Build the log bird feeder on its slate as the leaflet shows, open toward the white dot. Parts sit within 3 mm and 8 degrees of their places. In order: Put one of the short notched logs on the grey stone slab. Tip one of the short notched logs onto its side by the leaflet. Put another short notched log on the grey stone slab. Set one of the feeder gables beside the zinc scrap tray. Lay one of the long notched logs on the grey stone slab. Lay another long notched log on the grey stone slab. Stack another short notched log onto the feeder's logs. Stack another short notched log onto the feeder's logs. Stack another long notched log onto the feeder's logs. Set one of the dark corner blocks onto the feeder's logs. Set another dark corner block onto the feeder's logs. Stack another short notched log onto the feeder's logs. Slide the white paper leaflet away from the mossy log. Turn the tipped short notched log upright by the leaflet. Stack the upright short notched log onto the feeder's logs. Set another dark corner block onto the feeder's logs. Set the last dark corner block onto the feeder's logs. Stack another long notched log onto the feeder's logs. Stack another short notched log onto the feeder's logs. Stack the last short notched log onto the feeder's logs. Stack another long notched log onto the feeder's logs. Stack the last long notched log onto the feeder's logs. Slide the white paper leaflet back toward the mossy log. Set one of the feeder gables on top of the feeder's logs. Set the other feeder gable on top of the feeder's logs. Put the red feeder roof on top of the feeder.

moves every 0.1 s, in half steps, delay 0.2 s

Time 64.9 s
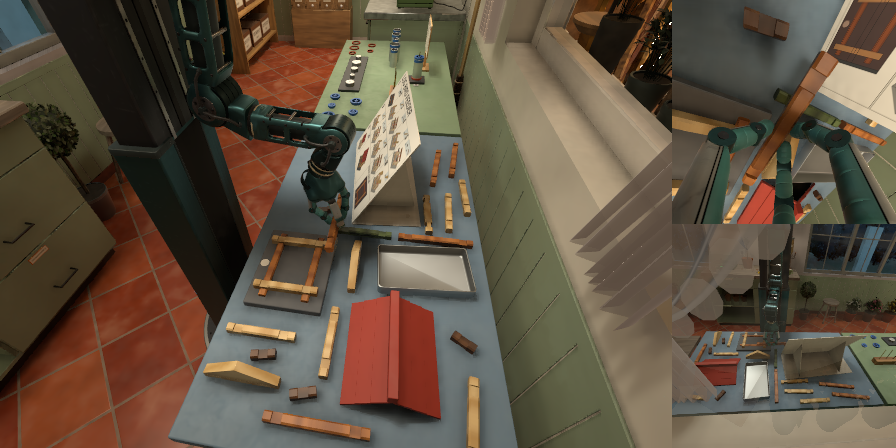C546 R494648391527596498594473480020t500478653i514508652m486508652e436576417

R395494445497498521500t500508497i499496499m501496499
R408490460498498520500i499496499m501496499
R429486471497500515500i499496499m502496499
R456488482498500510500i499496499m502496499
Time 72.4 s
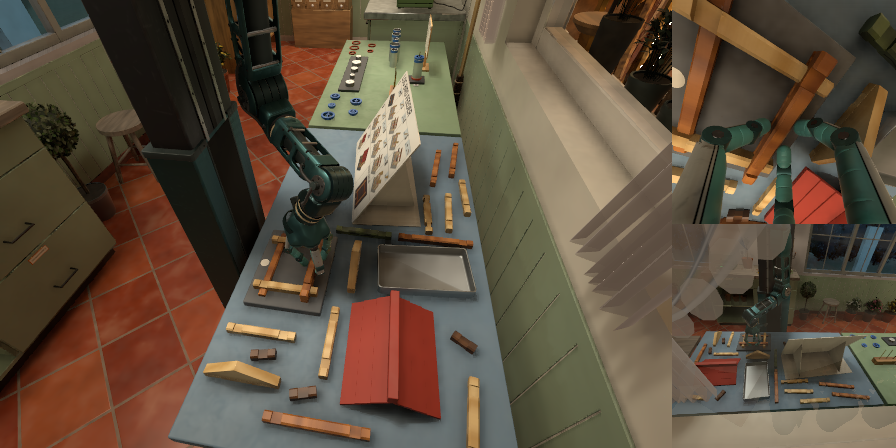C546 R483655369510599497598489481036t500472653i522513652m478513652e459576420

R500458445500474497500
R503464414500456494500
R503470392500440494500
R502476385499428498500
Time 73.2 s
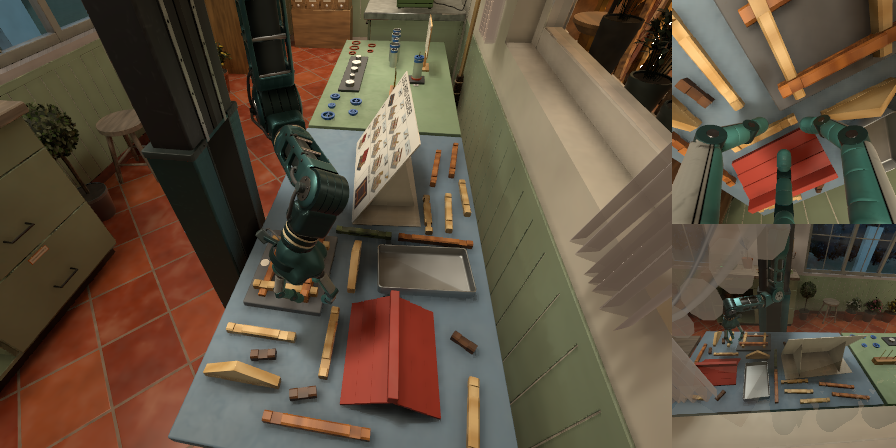C546 R483642335512599506585486551043t500470652i526515652m475515652e469577403

R507484391494422508500
R508484386491426508500
R507484384490434506500
R503484390488448505500
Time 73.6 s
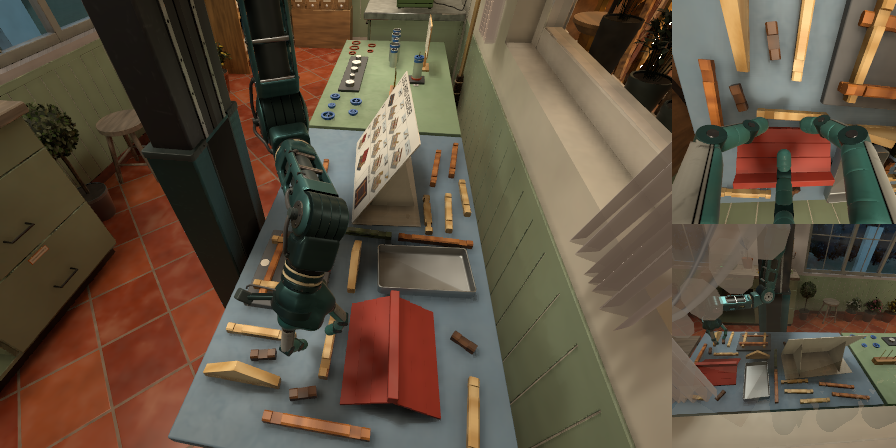C546 R484638312503600507545492589043t500470652i526515652m474515652e473575387

R502486404488464502500
R503490426492480499500
R503492451
R501494473496498498500
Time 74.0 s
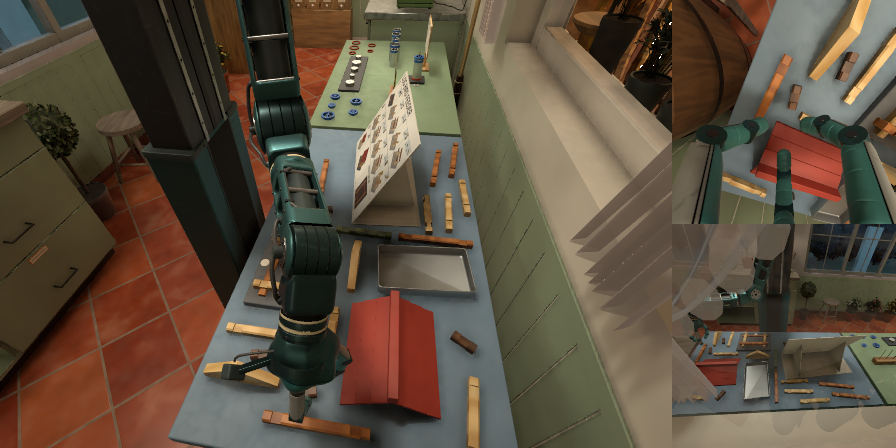C546 R485635292499600501518499598043t500470652i526515652m474515652e475570373

R501498489
hold
hold
hold
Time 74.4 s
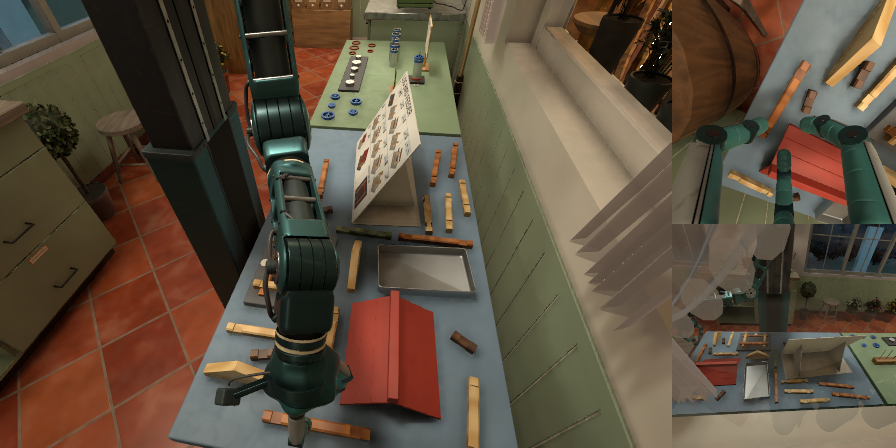C546 R485635288500600500517500599043t500470652i526515652m474515652e475568370

hold
R500502500
R500512500e500514500
R500530500e500530500
R500546500e502542499
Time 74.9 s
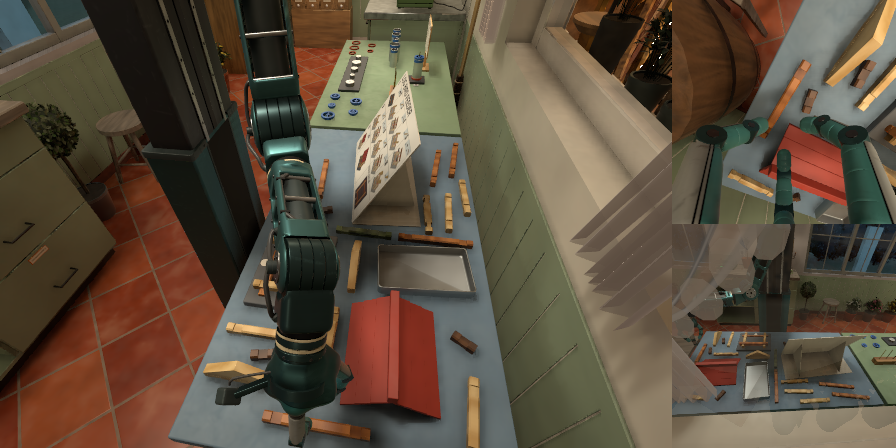C546 R485636288500600499517501599043t500470652i526515652m474515652e475569370

R500554500e500542497
R500550500e502542499
R500544500e500542500
R500538500e500542500
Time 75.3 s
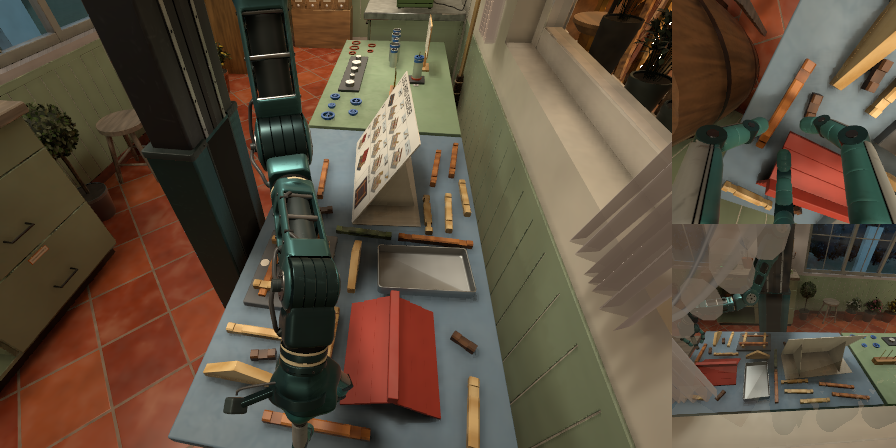C546 R485646288500600500517500599043t500470652i526515652m474515652e475578370

R500536500e500542500
R501526502e500542503
hold
R500502500
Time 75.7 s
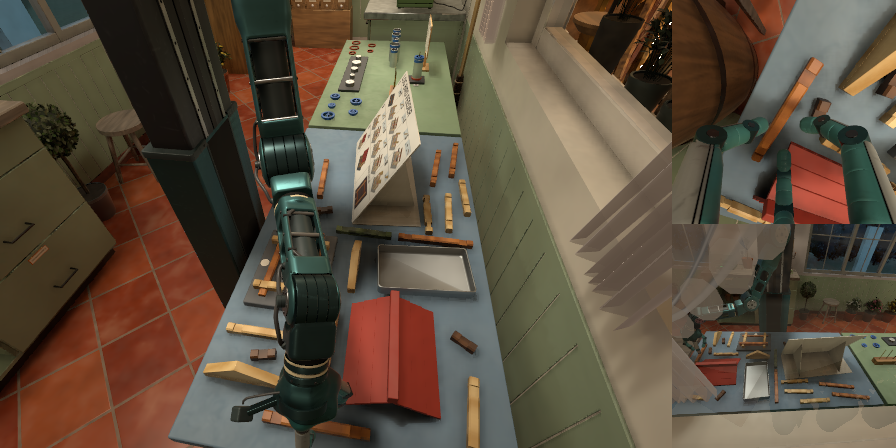C546 R485654288500600499517501599043t500470652i526515652m474515652e475587370

hold
hold
hold
R501518502t500503500i498499500m502499500
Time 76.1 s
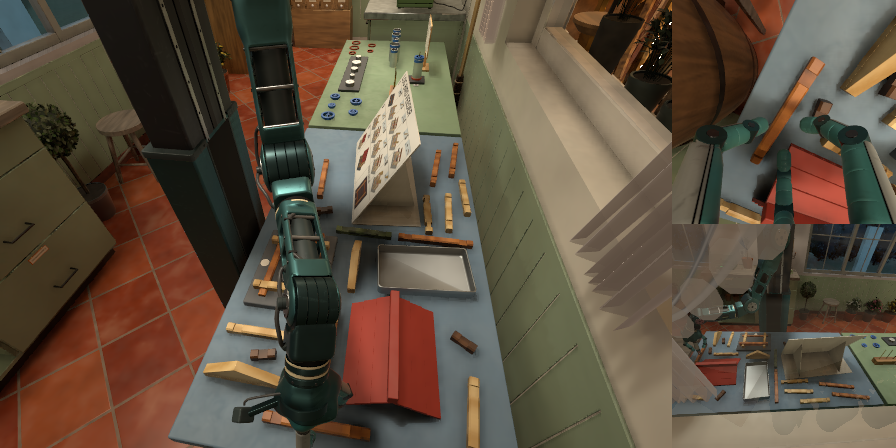C546 R485654288500600499517501599043t500470652i526515652m474515652e475588370

R501536502503500500500t500503499i496498499m503498499
R500542503t500501500i499499500m501500500
R500536500t500501500i498499500m502499500
R501526502t500503500i496498499m504498499
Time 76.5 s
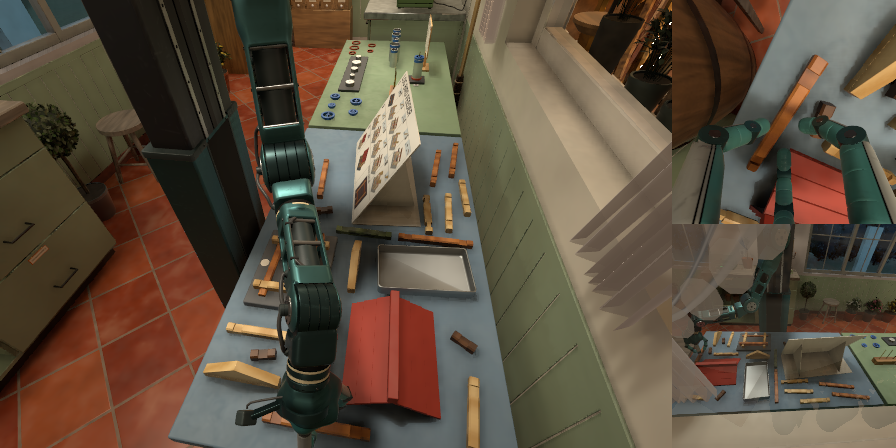C546 R485660288500600501517499599038t500473652i524514652m476514652e475587368

R500516500t500503501i497498501m503498501
Rt500504501i497498501
R500502500t500504501i497498501m502499501
Rt500505500i495497500m504498500
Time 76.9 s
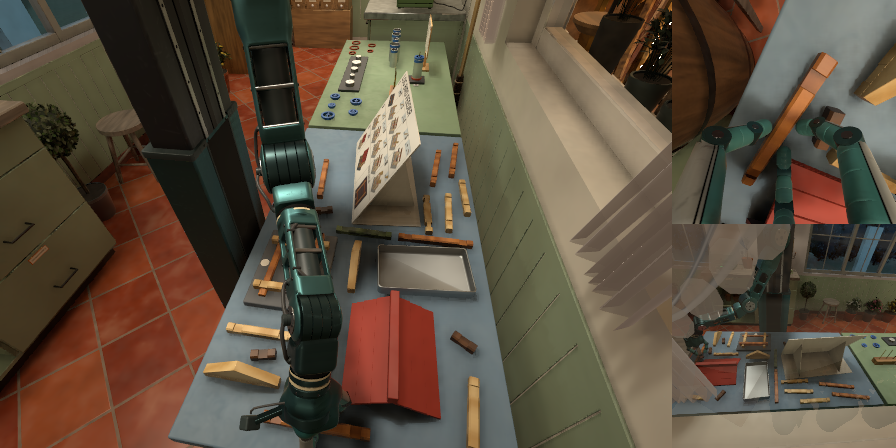C546 R485664288500600501517499599032t500476653i521512653m479512652e476586367

Rt500506500i495497500m505497500
Rt500501499i495497499
Ri494496499m500500499
Ri494496499m499500499
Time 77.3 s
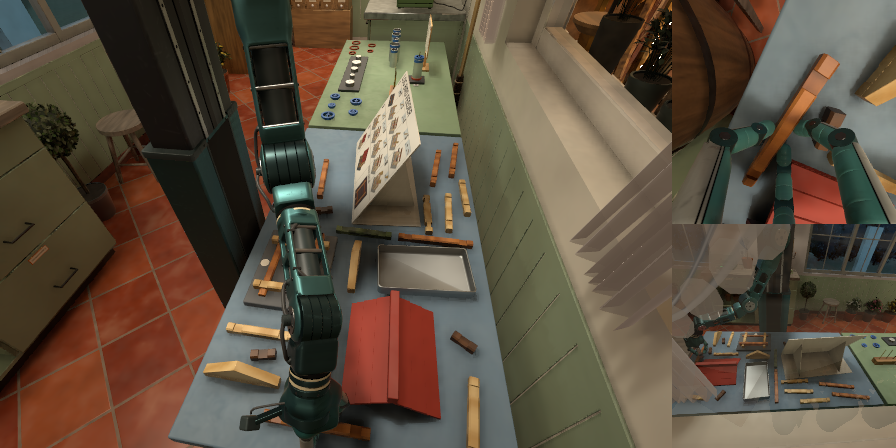C546 R485663288500600501517499599025t500479654i518510653m482510653e476586367

Rt500504499i498499499m503498499
R500498500t500508498i496497497m507496498
R500482500
R500466503m505497498
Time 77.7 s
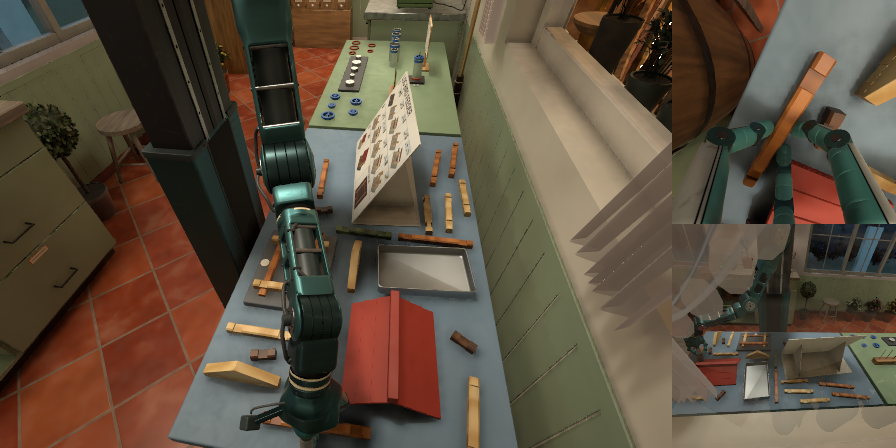C546 R485663288500600501517499599022t500478653i515509653m484509652e476586367

R496452514501506504500i496497498m503498499
R492446531503514510500
R484448561505530512500i497497498m502498499
R476456589508546509500i497497498m502498499
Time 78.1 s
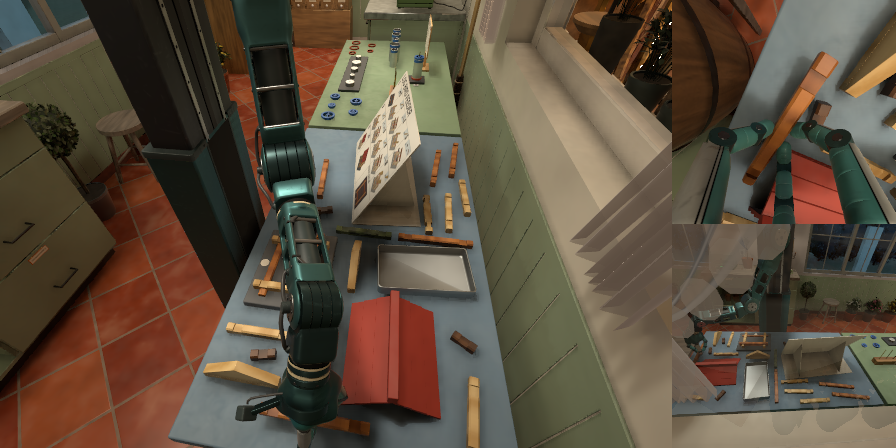C546 R484654291497600501522499598020t500478653i514508652m485508652e475589372

R467470609507562502500t500507497i498497499m502497499
R461478615505570493500i498496499m502497499
R459488616501576486500i498496499m502497499
R461492615500580482500i498496498m502497498
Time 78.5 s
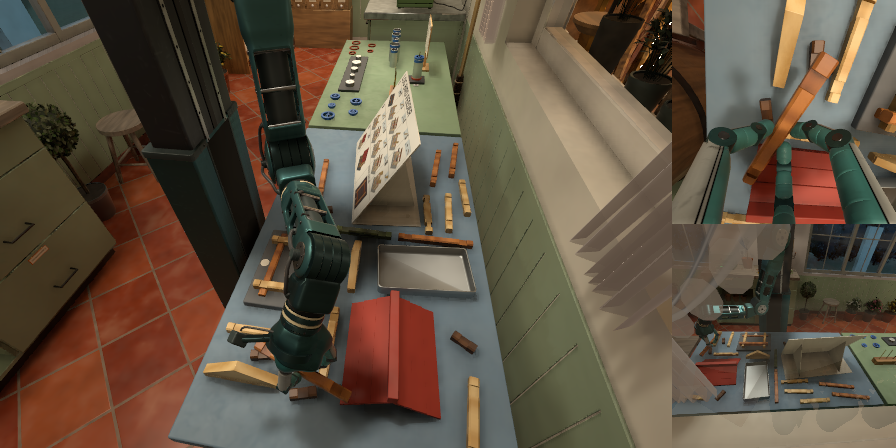C546 R478647312498600506558496581021t500478653i514508652m485508652e473594387

R461496615499580483500i498496498m502497498
R459498616497580484500i498496498m501497498
R459500619498576488500i498496499m501497499
R462502622500572494500i499496499m501497499
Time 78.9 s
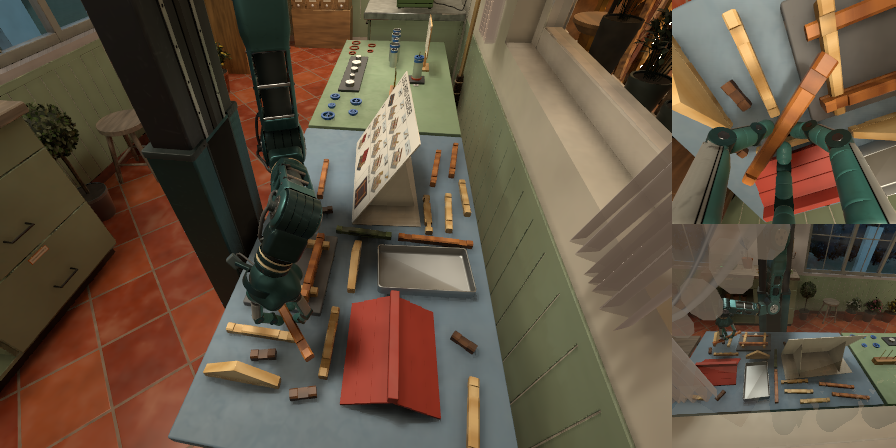C546 R470646336513599500592488537020t500478653i514508652m485508651e468596407

R463510620503562500500i499496499m501496500
R464516615508552504500i498496498m501496499
R469522600510536505500i498496498m501496499
R476526580508520504500i498496499m501496499
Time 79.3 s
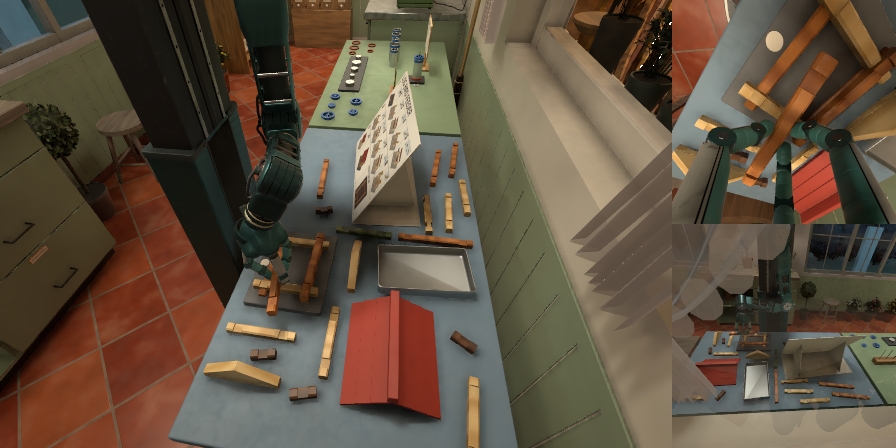C546 R462647361514599495599486492021t500478653i514508652m485508652e466593428

R484524553504508502500i499496499m501496499
R490518532504504502500i499496499m501496499
R496510514i498496499m501496499
Ri498496499m501496499
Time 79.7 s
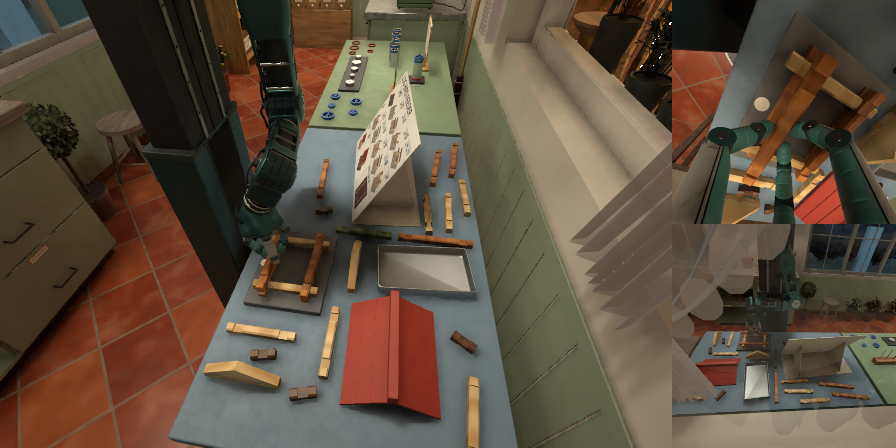C546 R458652373512599497598488482021t500478653i514508652m485508652e467590438

R500500500i498496499m501496499
Ri498496498m501496499
Ri498496498m501496499
Ri498496498m501496499
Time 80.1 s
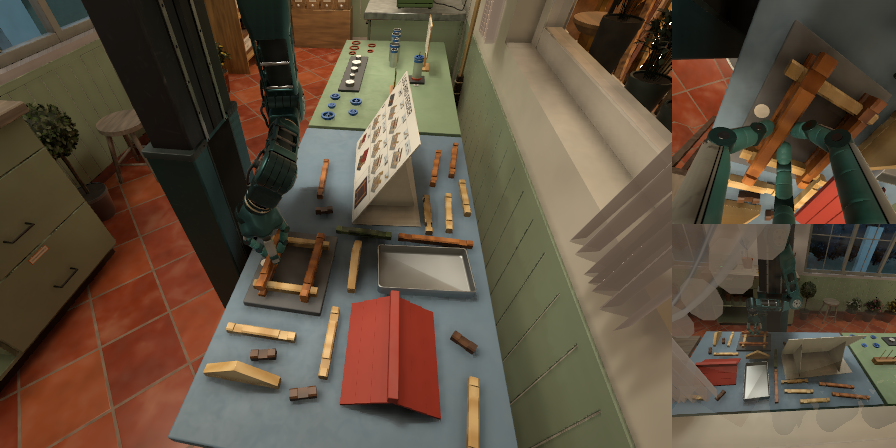C546 R458652374511599498598489482021t500478653i514508652m485508652e467590438

Ri498496499m501496499
Rt500508497i498496499m501496499
Ri498496499m500496499
Ri498496498m500496499
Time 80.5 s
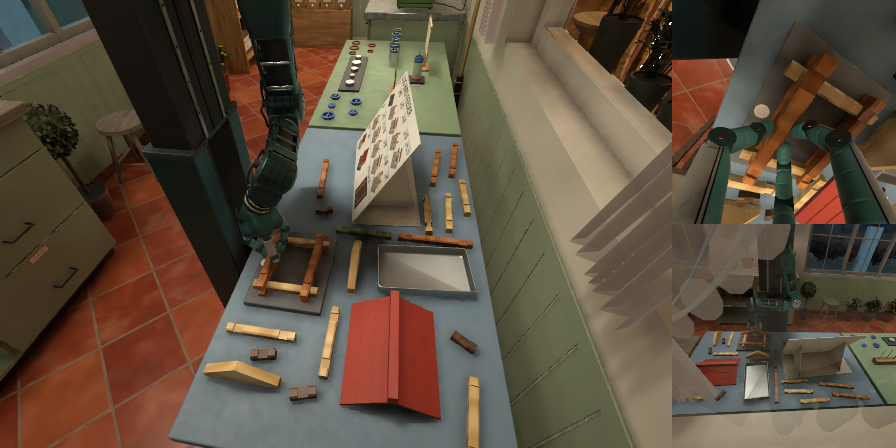C546 R458652374511599498598489482021t500478653i514508652m485508652e467590438

R500502500i498496498m500496499
R500506500497502503500i498496498m501496499
R500510500495502504500i498496499m501496499
R500512500i498496499m501496499
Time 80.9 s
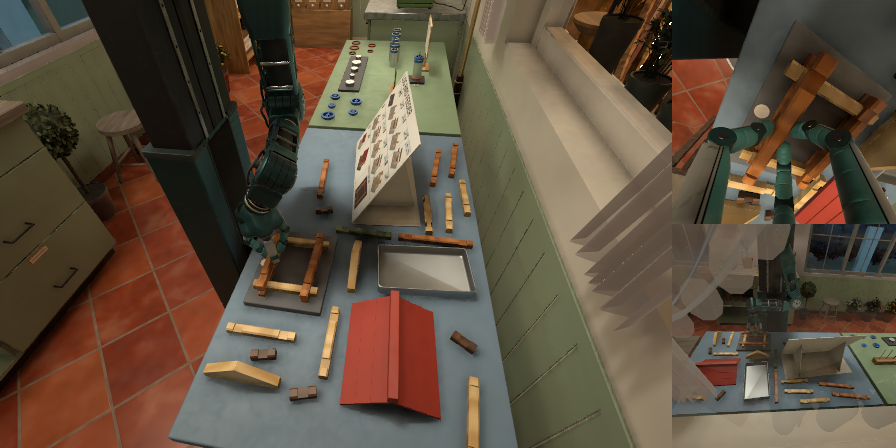C546 R458653374511599497598489481021t500478653i514508652m485509652e466590438

R500510500i498496499m501496499
R502508499i498496498m501496499
Ri498496498m501496499
R501502502i498496498m501496499
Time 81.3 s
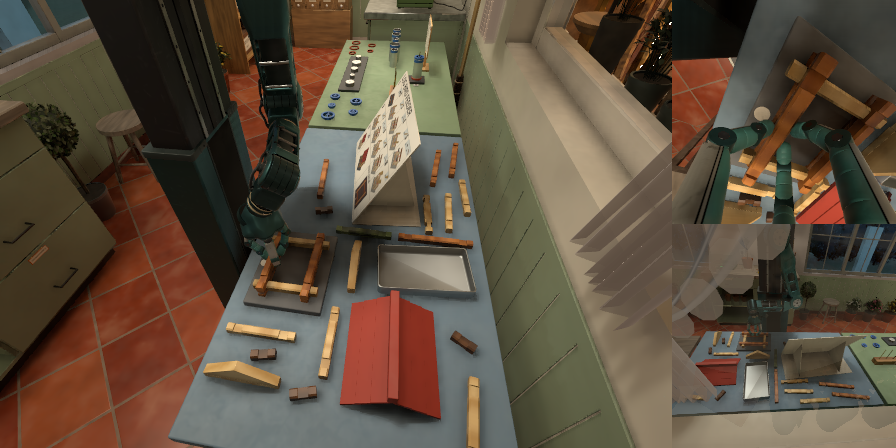C546 R458655374509599496598490481021t500478653i514508652m485509652e466590439

R500500503i498496499m500496499
R497502500i498496499m501496499
R496500495500498500500i498496499m501496499
R496500498500500500500i498496498m501496499
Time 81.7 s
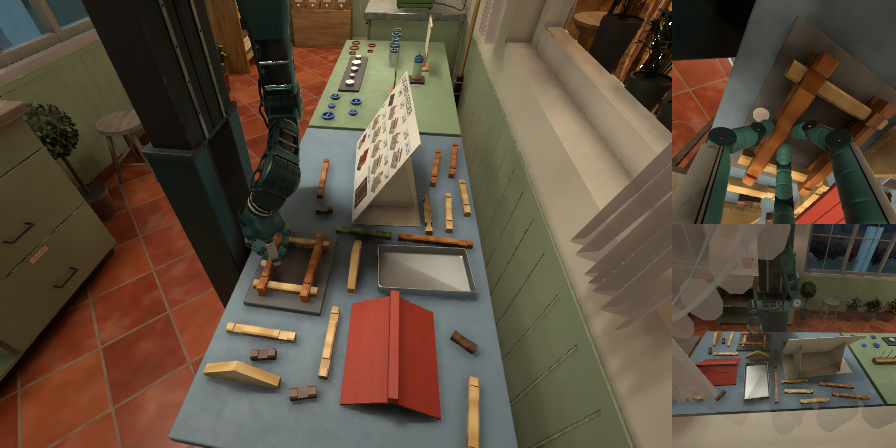C546 R458655374510599496598490481021t500478653i514508652m485509652e466590439

R496500501498504501500i498496498m500496499
R498502501t500507497i495497497m504498498
R500504500500498500500
R502506499
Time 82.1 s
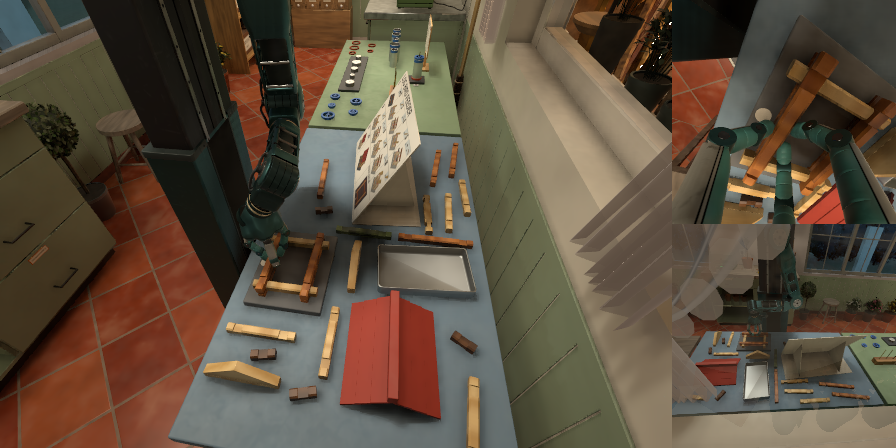C546 R457656374509599495597490480020t500478653i514508652m485508651e466590439

R503506500
hold
hold
Ri496498499
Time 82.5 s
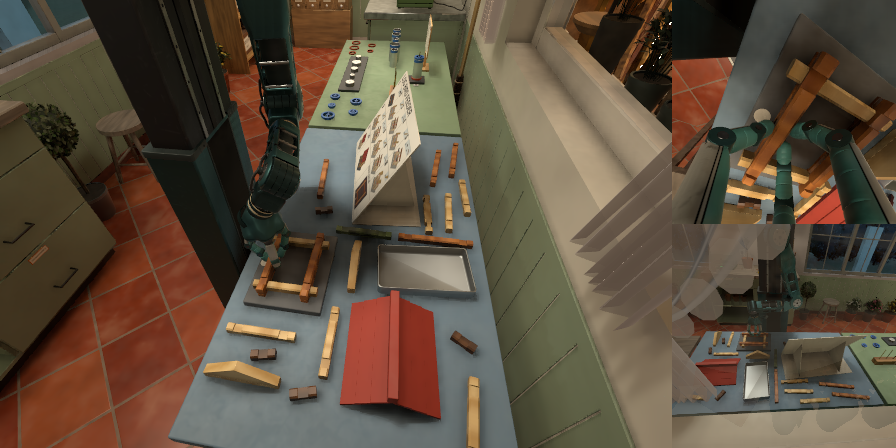C546 R458656374509599495598490481020t500478653i514508651m486508651e466590439

hold
hold
hold
hold
hold
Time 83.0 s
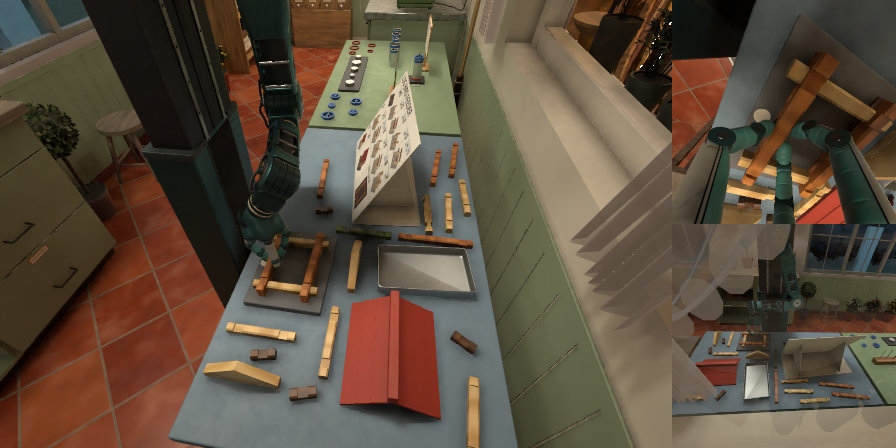C546 R458656374509599496598490481020t500478653i514508652m486508651e466590439

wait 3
Rt500505498i497498498m503498499
Rt500502499i499499499m501499499
Rt500499500i501500500m499500500
Rt500499500i501501500m499501500
Rt500499500i502501500m498501500
Rt500498500i503501500m497501500
hold
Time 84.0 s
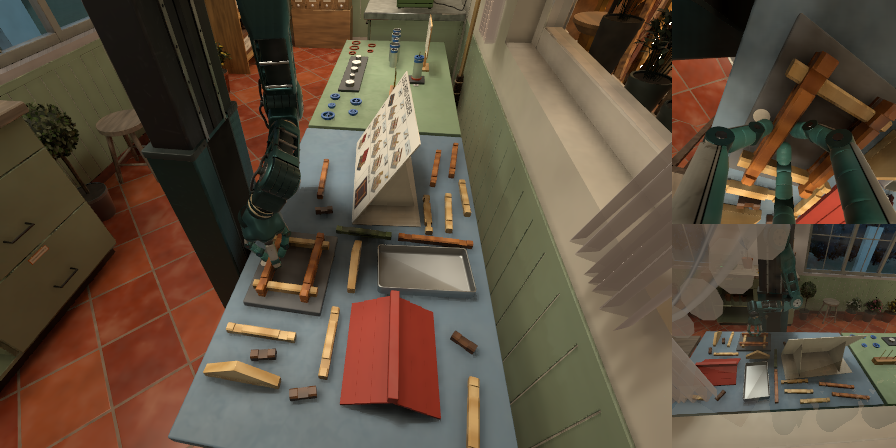C546 R458657374509599496598490481023t500476653i515509652m484509651e466590439

Ri502501500
R500498500i503502500m498501500
R500484500t500494500i509505501m492504501
R500468497499502498500t500495500
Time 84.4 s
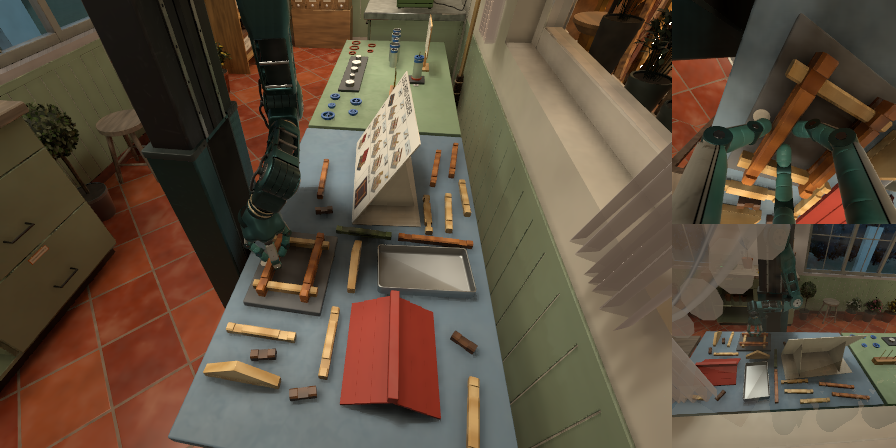C546 R458656374509599496598490481028t500474653i518510652m482510651e466590439

R512454487489510496500t500497499m494504501
R526448472479522491500
R543452458470538486500
R556464445465552480500
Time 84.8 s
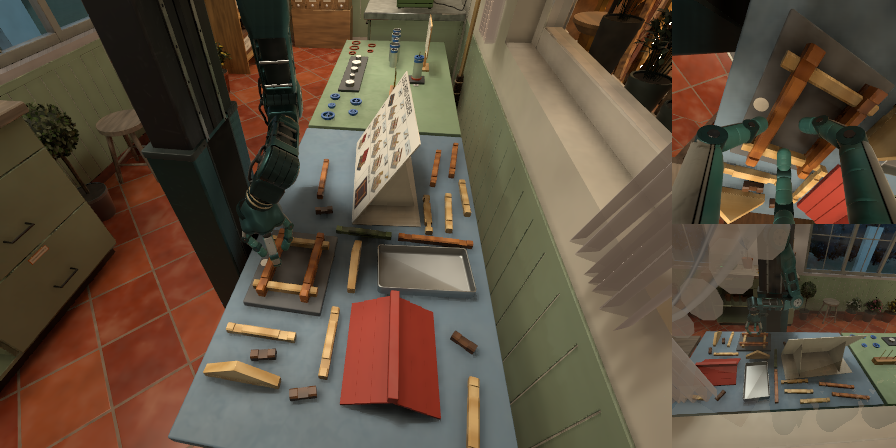C546 R460648371512598487596485475043t500470652i526515653m475515652e465589440

R560476441466558476500
R562482440470560471500
R563486438474564467500
R563488438479566466500
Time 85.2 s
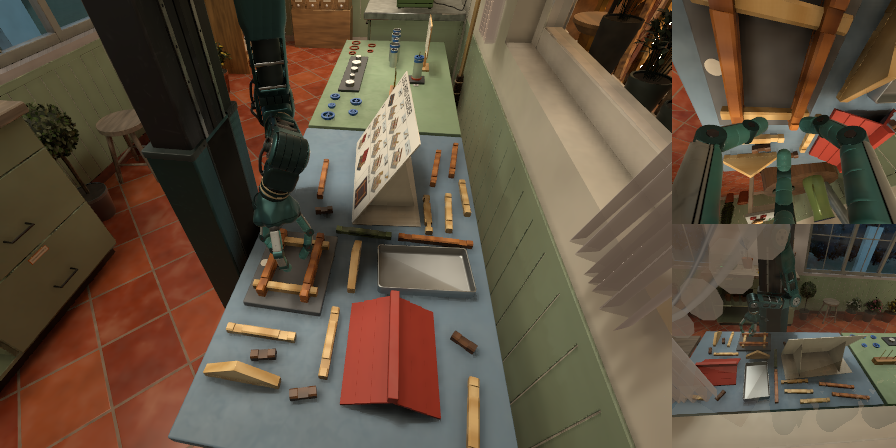C546 R473641358516589458575462446043t500470652i526515653m474515652e459591436

R565490437485568463500
R565490437491568458500
R565490437495568457500
R565490437501568457500
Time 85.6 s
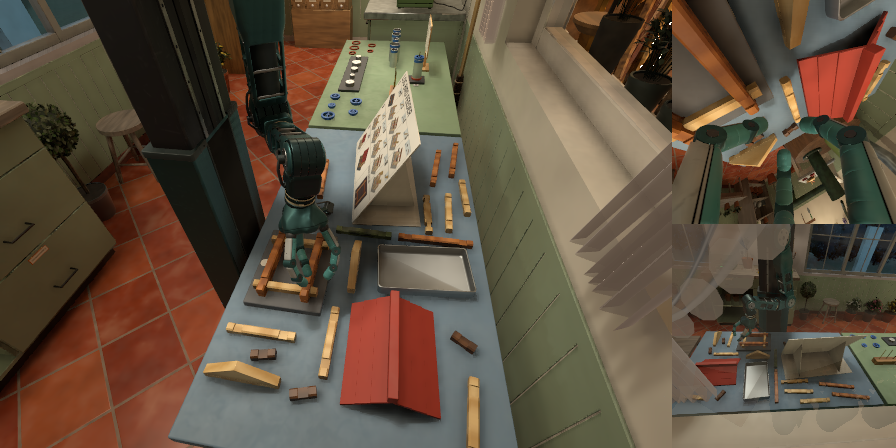C546 R486639345512580441529440426043t500470652i526515653m474515652e460594426

R564490440506570458500
R563490441510570460500
R562490440513570463500
R560490441516572466500
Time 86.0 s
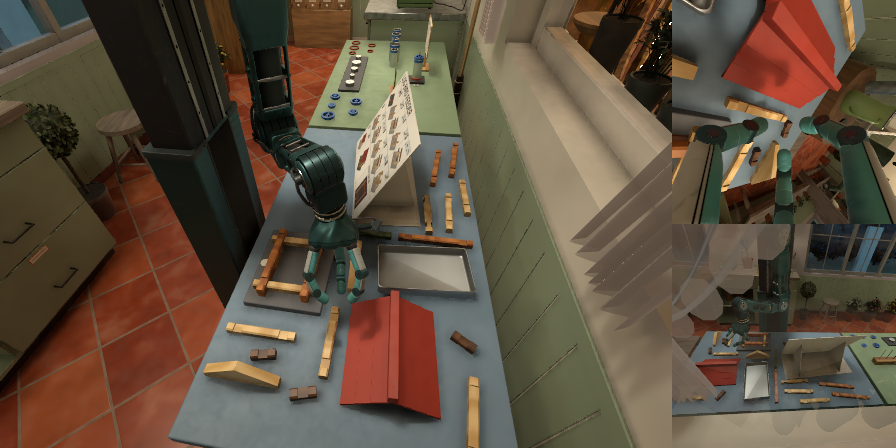C546 R500637333504579439472442423043t500470652i526515653m474515652e465596412

R561488443518574469500
R561486443519572470500
R564486440522572473500
R566486439523574475500
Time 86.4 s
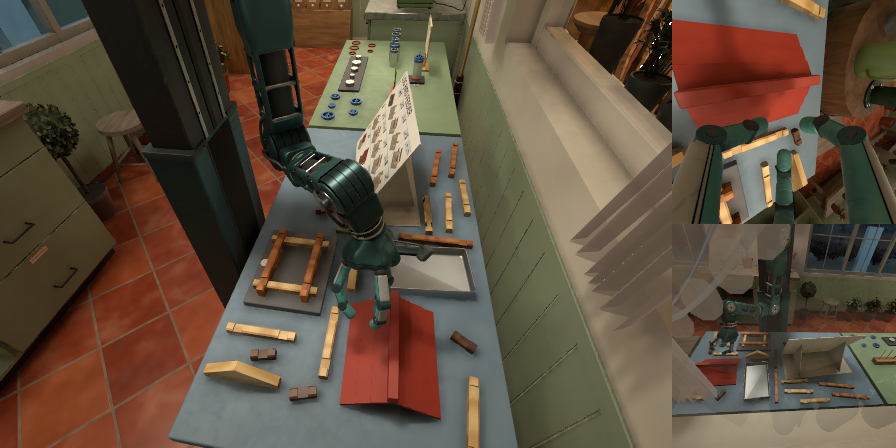C546 R512634321493586450425462445043t500470652i526515653m474515652e473595396

R568484435526574478500
R574482432526572478500
R581480426527568477500
R584478423529564475500
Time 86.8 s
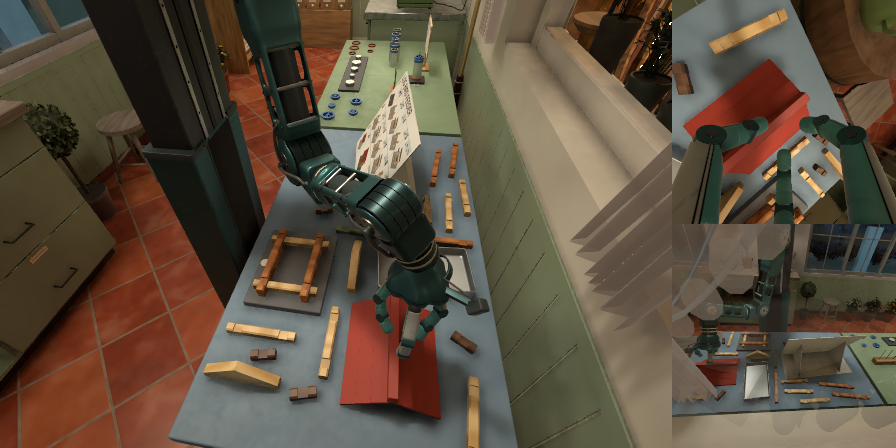C546 R527631307487595473402483488043t500470652i526515653m474515652e485589376

R581476423527554477500
R577478430522538479500
R561482445513522484500
R543486464505512490500
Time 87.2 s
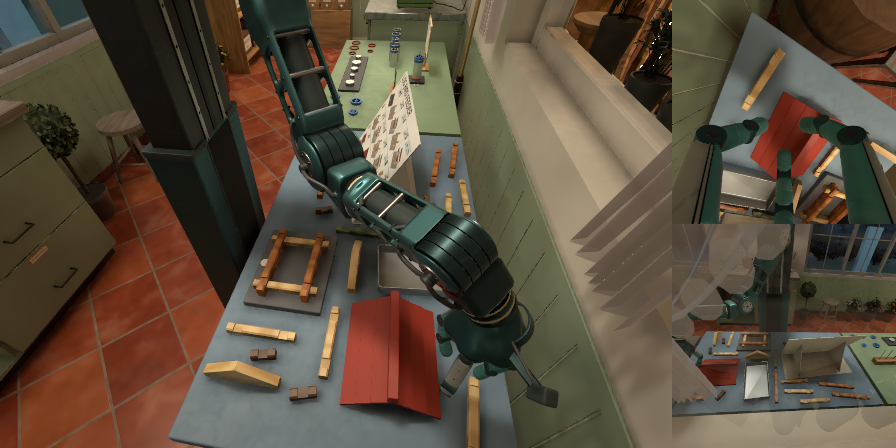C546 R545627293496600497403497525043t500470652i526515653m474515652e497573356

R524492479
R512496490
hold
hold
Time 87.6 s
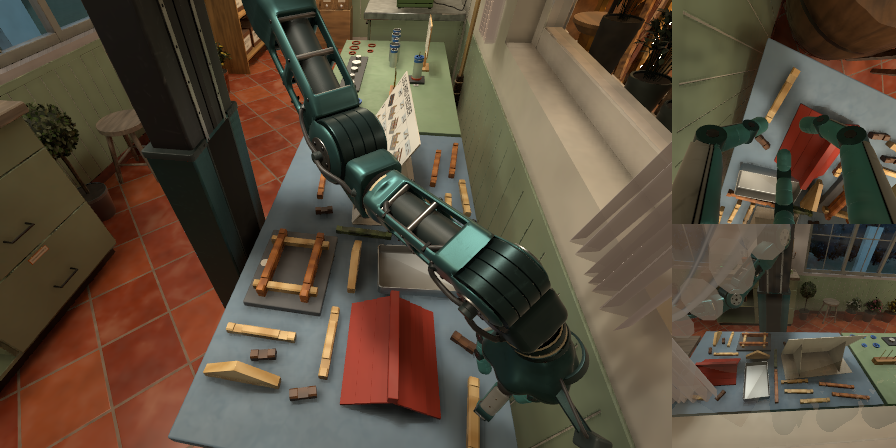C546 R552625287500600500405500530043t500470652i526515653m474515652e501565349

hold
R500504500
R500512500e500512500
R500526500e500530500
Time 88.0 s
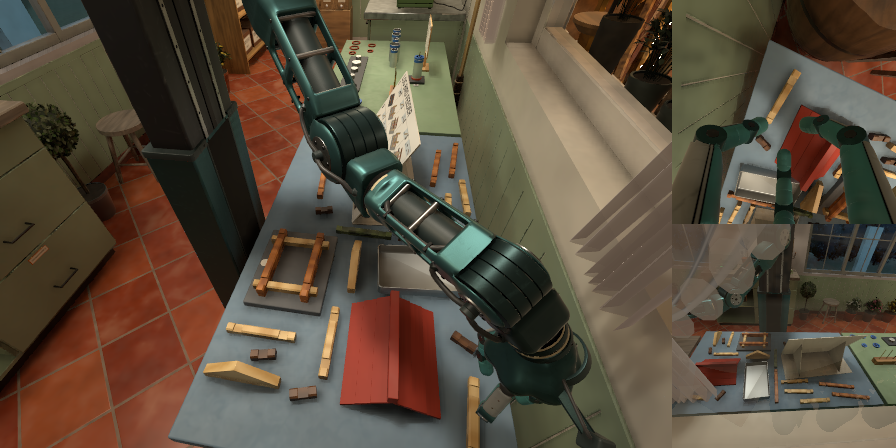C546 R552625287500600500405500530043t500470652i526515653m474515652e501565349

R500542500e500542500
R500552500e499544498
R500554500e499542498
R500548500e500542500
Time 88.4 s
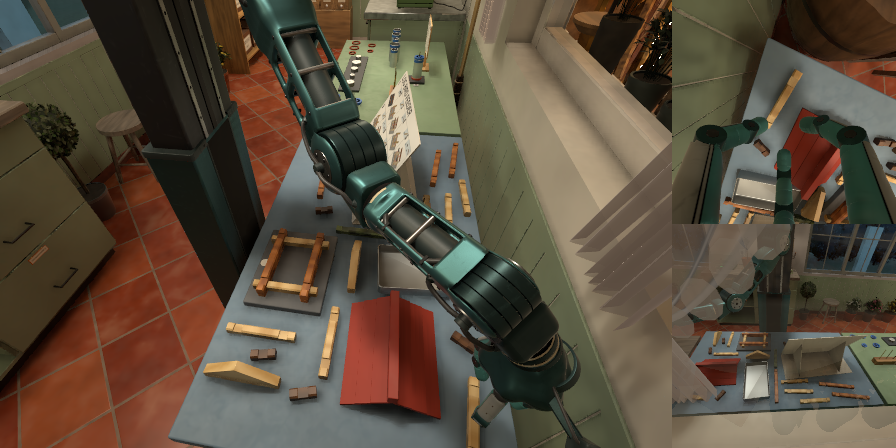C546 R552633287500600500405500530043t500470652i526515653m474515652e501572349

R500542500e500542500
R500538500e500542500
R500540500e500542500
R500542500e500544500
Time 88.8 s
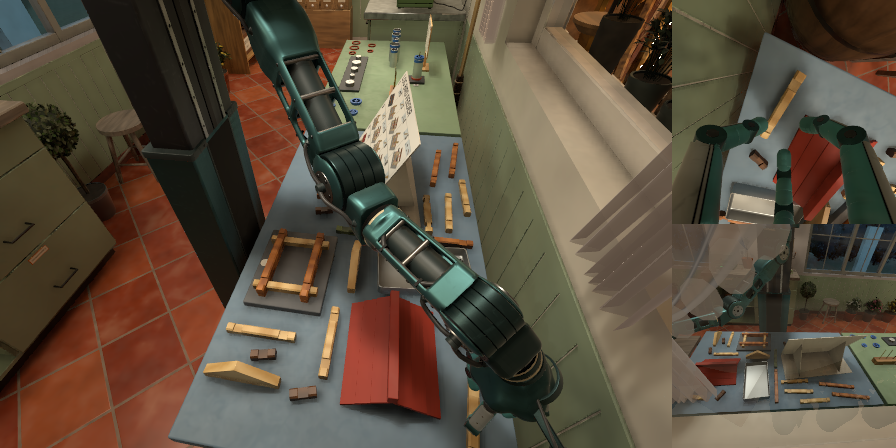C546 R552643287500600500405500530043t500470652i526515653m474515652e501581349

R500542500e500544500
R500538500e500544500
R500530500e498544501
R500518500e498528501
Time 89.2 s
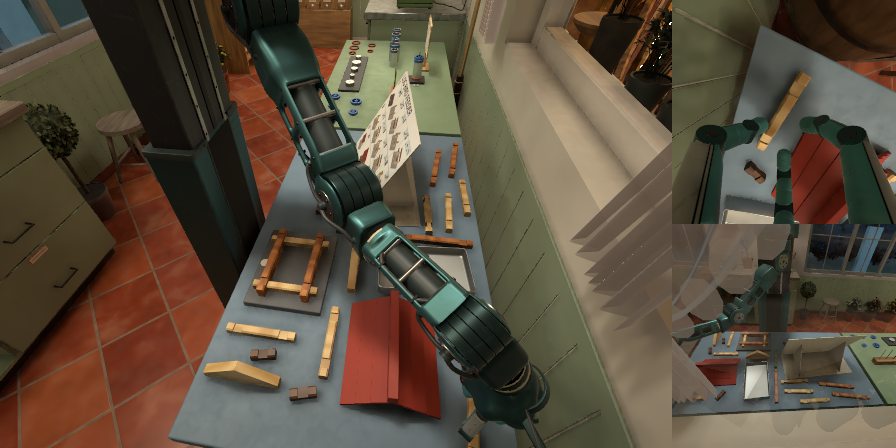C546 R552652287500600500405500530043t500470652i526515653m474515652e501590349

hold
R500498500
hold
hold
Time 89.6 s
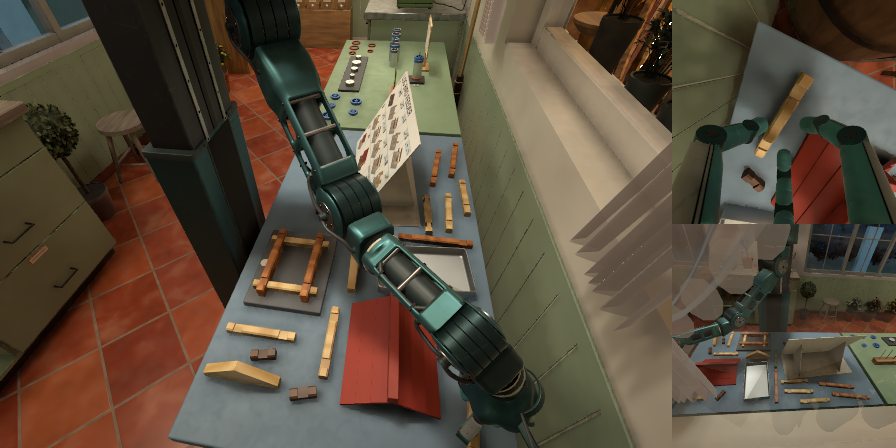C546 R552654287500600500405500530043t500470652i526515653m474515652e501594349

R500520503t500501500i498499499m501499500
R500536503502500499500i497498499m502499500
R500542503t500504499i493496498m506497498
R500536500500500500500t500504500i497498500m504498500
